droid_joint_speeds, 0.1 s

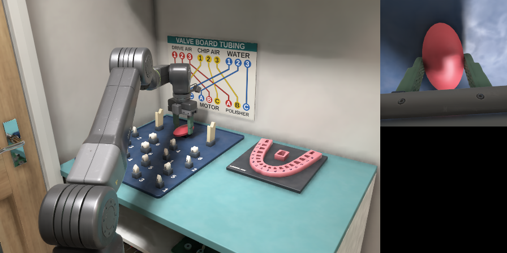R joints -27 69 31 0 80 28, 741 273 37, 0 0 -100, -3 -100 0, 57. Torso joints 453. Base. Camera -256 -512 595, 73 55 -40, 59 -81 -4

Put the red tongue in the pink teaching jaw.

[0.01, -0.01, -0.08, 0.00, 0.08, -0.01, 0.58, 0.000, 0.000, 0.000, 0.00]
